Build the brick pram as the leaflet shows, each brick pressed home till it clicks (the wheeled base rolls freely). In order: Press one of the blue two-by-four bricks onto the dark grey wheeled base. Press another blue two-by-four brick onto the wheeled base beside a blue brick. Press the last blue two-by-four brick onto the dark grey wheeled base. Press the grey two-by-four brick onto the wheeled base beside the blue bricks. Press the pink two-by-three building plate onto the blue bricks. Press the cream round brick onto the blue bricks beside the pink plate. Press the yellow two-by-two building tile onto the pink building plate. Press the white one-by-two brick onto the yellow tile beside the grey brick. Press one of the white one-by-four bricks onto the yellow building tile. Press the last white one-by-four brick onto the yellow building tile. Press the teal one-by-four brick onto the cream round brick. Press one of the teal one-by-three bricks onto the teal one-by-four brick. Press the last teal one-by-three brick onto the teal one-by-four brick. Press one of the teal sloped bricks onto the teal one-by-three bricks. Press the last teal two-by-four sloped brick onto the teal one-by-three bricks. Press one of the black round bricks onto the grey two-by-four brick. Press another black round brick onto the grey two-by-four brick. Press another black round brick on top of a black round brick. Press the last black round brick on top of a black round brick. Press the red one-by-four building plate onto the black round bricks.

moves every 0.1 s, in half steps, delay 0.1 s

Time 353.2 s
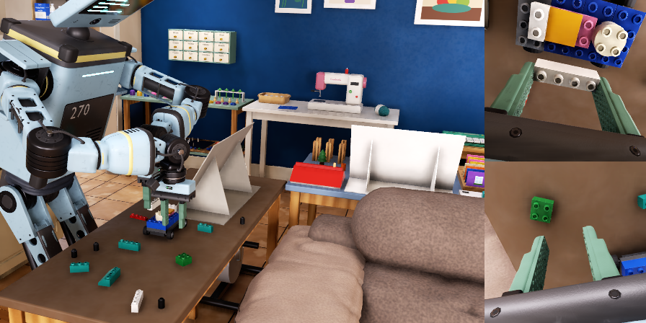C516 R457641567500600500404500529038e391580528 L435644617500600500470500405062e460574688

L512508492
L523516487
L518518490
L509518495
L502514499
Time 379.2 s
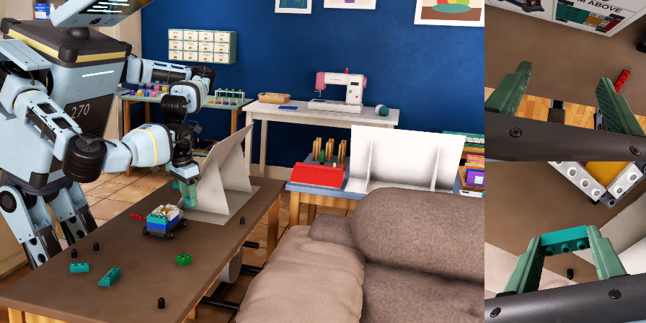C516 R461640613517598510449501586046e404589547 L445628664501600500470500405070e461560738

R462494491501534502500
R462496491501534502500
R462498491500536500500
R460500491500536500500
R462498491500534500500
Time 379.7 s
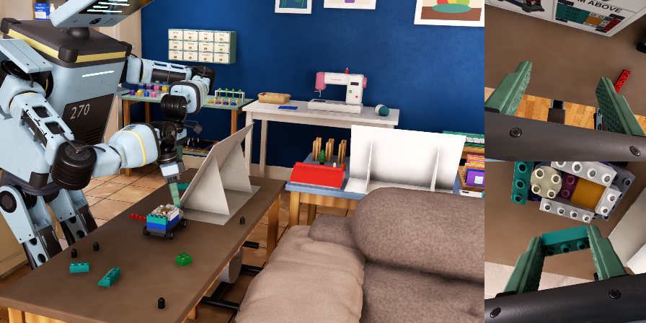C516 R452639611519598505477500597046e399592544 L445628664501600500470500405070e461560738

R462498491500534500500e483508491
R462498491500536500500
R460500491500536500500
R460500491500536500500
R462502491501534502500
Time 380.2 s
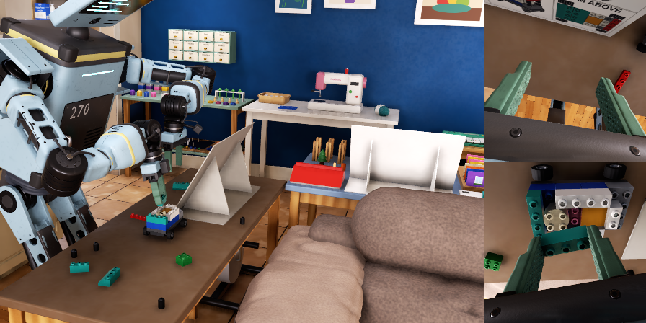C516 R440638608520598497514500599046e393597542 L445628664500600500470500405070e461560738

R472514492501526502500
R484526495500518500500
R493520498
R498506501500502500500
hold
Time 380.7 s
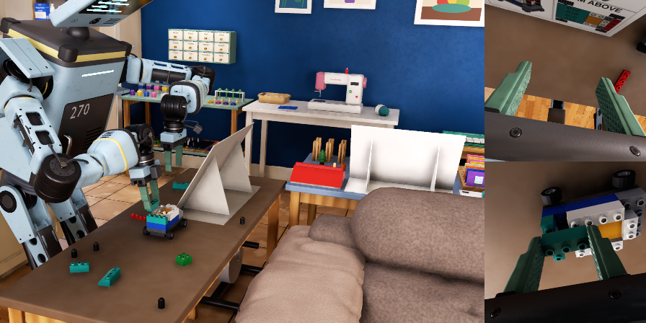C516 R436642607519598495528500596046e389600542 L445628664501600500470500405070e461560738

hold
R499506498
R498510494
R498510494
R498510499
R498510501
